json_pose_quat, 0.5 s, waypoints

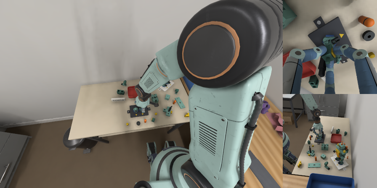R 326 183 74, 7 4 -100, -57 82 0, 17, tips 0 -16 144, 13 8 144, -15 9 144. Base. Camera 41 205 705, 53 -3 -85, -6 -100 0
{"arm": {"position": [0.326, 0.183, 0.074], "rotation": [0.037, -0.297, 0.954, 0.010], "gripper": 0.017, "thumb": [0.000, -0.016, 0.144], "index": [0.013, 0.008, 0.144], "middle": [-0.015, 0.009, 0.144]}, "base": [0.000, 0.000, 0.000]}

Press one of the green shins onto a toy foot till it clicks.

{"arm": {"position": [0.325, 0.183, 0.076], "rotation": [0.034, -0.298, 0.954, 0.010], "gripper": 0.002, "thumb": [0.000, 0.005, 0.133], "index": [-0.012, -0.006, 0.126], "middle": [0.011, -0.007, 0.126]}}
